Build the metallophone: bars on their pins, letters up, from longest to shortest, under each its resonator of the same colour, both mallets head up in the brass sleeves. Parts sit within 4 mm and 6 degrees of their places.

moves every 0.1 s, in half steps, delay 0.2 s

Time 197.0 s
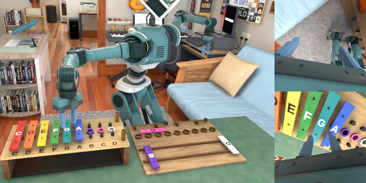C524 R440635453496600498555503584040e429587528 L627608666499600500449499414110e585553729

R553498501501464497500
R555498501501464497500
R555496501500464500500e507500486
R553496501500464500500e510506483
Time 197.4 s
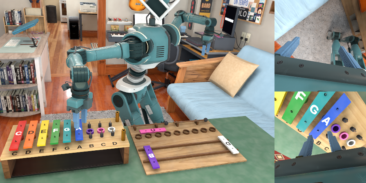C524 R452635454497600498529503596040e430585526 L627608666499600500449499414110e585553729

R552496500502464499500
R554498499502464499500
R553498501500464500500
R554496503500464500500
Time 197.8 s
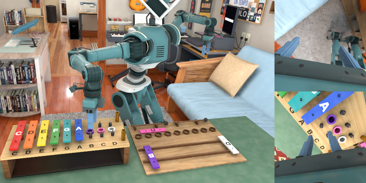C524 R464634454498600498501502600040e433585522 L627608666499600500449499414110e585553729

R553496501500464500500
R554498499502464499500e518504475
R554498499502466499500
R553498501500464500500
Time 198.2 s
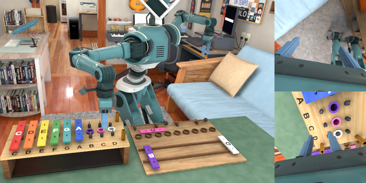C524 R476634454498600498473501596040e436585517 L627608666499600500449499414110e585553729

R553498501500464500500
R555500501502464499500
R555500501502464499500
R553500501500464500500
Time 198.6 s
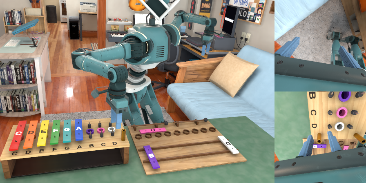C524 R488633454499600498448501585040e440584511 L627608666499600500449499414110e585553729

R553500501500464500500
R555500501500464500500
R553500501500464500500
R548508501502464499500
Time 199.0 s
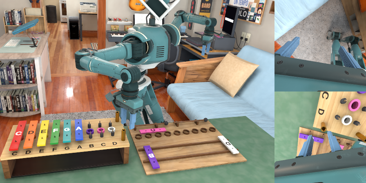C524 R500633455499600499426500567040e446582506 L627608666499600500449499414110e585553729

R546520500502464499500
R539532499500466500500
R530540500499466498500
R527546502499464498500
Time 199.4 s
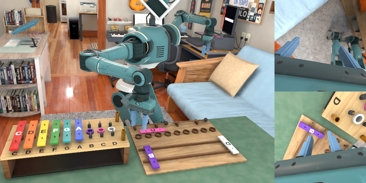C524 R511637455499600500410499544040e452581501 L627608666499600500449499414110e585553729

R524546501500464500500
R524548501502464499500
R524548501502464499500
R524546501500464500500
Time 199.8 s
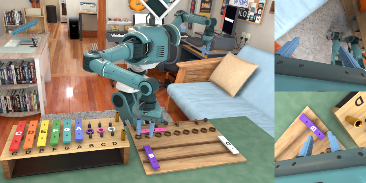C524 R517647455500600500402500518040e456581498 L627608666499600500449499414110e585553729

R524546501500464500500
R522544500500466500500
R517540499500472500500
R513530501500478500500
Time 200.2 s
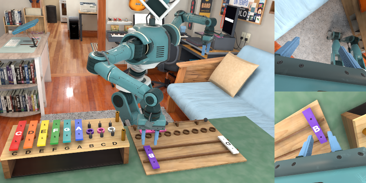C524 R522657455500600501401500490040e462582494 L627608666499600500449499414110e585553729

R506522499500484500500
R502512499499492498500
hold
R498498501500500500500
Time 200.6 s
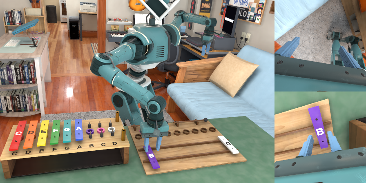C524 R524664455499600501403500475040e465582493 L627608666499600500449499414110e585553729

hold
R500502500
R501512502
R502522504501500502500
